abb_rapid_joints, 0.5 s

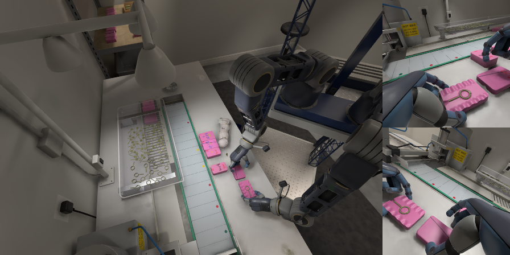R joints 32 67 3 138 -14 -68 27, 559 -249 41, 29 33 -90, 77 -64 1, 39, tips 13 4 100, 13 73 98, 5 36 62, -8 34 55. L joints -18 77 -2 88 -80 -51 74, 641 -165 11, -47 -46 -76, -71 71 0, 32, tips 14 -9 105, 13 -70 105, 5 -38 53, -8 -36 47. Torso joints 621. Camera 966 -239 839, -51 -33 -79, -49 87 -5
T_ROB_R: MoveAbsJ [32.0,67.5,3.0,137.8,-13.7,-68.3,26.6], vmax, fine, tool0;
T_ROB_R: g_MoveTo 38.5;
T_ROB_R: Set_thumb [13.4,3.6,100.2];
T_ROB_R: Set_index [12.9,73.1,98.2];
T_ROB_R: Set_middle [5.1,36.3,62.1];
T_ROB_R: Set_ring [-8.5,34.0,55.3];
T_ROB_L: MoveAbsJ [-17.6,77.5,-2.1,87.7,-80.5,-50.7,74.1], vmax, fine, tool0;
T_ROB_L: g_MoveTo 32.3;
T_ROB_L: Set_thumb [13.7,-8.8,104.7];
T_ROB_L: Set_index [13.4,-69.8,105.4];
T_ROB_L: Set_middle [5.3,-37.5,53.2];
T_ROB_L: Set_ring [-8.4,-35.5,47.4];
Set_torso [620.8];

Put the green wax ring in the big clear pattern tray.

T_ROB_R: MoveAbsJ [29.4,64.2,-0.3,134.0,-28.5,-60.6,20.6], vmax, fine, tool0;
T_ROB_R: g_MoveTo 17.3;
T_ROB_R: Set_thumb [13.3,15.1,93.2];
T_ROB_R: Set_index [13.8,62.7,92.2];
T_ROB_R: Set_middle [5.1,36.8,60.9];
T_ROB_R: Set_ring [-8.5,33.5,54.0];
T_ROB_L: g_MoveTo 46.2;
T_ROB_L: Set_thumb [12.7,0.5,104.8];
T_ROB_L: Set_index [12.3,-79.1,105.6];
T_ROB_L: Set_middle [5.3,-37.0,60.3];
T_ROB_L: Set_ring [-8.3,-33.8,53.8];
